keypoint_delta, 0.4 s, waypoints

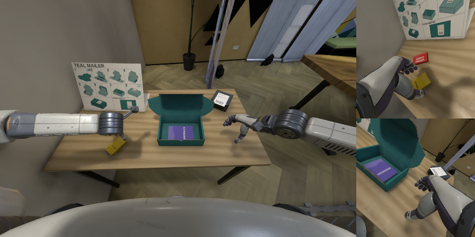R 250 481 295, -26 96 -7, -27 0 96, 80, tips 15 -1 124, 21 95 125, 4 94 125, -12 95 122, -28 96 106. L -294 511 304, -2 100 1, 78 2 -62, 66, tips 15 -6 125, 21 -87 126, 4 -86 126, -13 -88 122, -28 -86 110. Base. Head 0 52. Camera 1399, 0 79 62, 100 0 0

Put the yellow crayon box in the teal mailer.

R500500500499500504501500496t500500500i500499500r500501500l500501500 L453541484516500504486499500t500505500i500494499m500494499r500494500l500491497 B500500500
